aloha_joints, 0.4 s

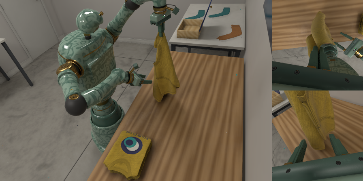R joints 108 47 -105 134 -150 43 49, 450 -23 254, 48 70 -53, 82 -57 1, 61. L joints 148 5 -122 52 -88 133 148, 514 95 495, 0 4 -100, -37 -93 -4, 2. Torso joints 306. Base. Camera 823 -807 947, -38 64 -66, 91 40 -13
[2.580, 0.087, -2.137, 0.906, -1.532, 2.314, 2.583, 0.02, 1.879, 0.814, -1.827, 2.346, -2.625, 0.745, 0.851, 0.55, 0.306, 0.000, 0.000, 0.000]

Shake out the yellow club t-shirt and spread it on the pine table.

[2.580, 0.087, -2.136, 0.906, -1.532, 2.314, 2.584, 0.00, 1.867, 0.755, -1.842, 2.287, -2.653, 0.728, 0.884, 0.26, 0.307, 0.000, 0.000, 0.000]
